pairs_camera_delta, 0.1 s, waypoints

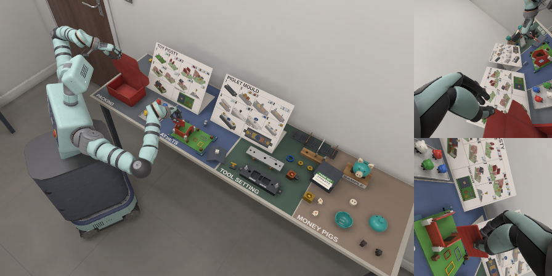R -153 -96 1628, 38 62 69, 38 -78 49, 0, tips 13 34 104, 17 46 105, 4 45 105. L -494 -443 1690, 38 44 82, -93 19 32, 13, tips 13 -27 105, 18 -52 105, 3 -52 106. Base. Camera 1420, 2 -60 -80

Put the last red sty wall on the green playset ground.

R: position x=+27 y=-22 z=+60 rotation rx=-0.2 ry=+3.5 rz=+4.3 grip=+1 thumb thumb_x=+2 thumb_y=+17 thumb_z=-7 index index_x=+0 index_y=-10 index_z=-4 middle middle_x=+0 middle_y=-6 middle_z=-3 | L: position x=+0 y=+0 z=+1 rotation rx=+0.1 ry=-0.3 rz=-0.3 grip=+1 thumb thumb_x=+0 thumb_y=+0 thumb_z=+0 index index_x=+0 index_y=+0 index_z=+0 middle middle_x=+0 middle_y=-1 middle_z=+0 | base forward=+0 left=+1 turn_left=+0.0
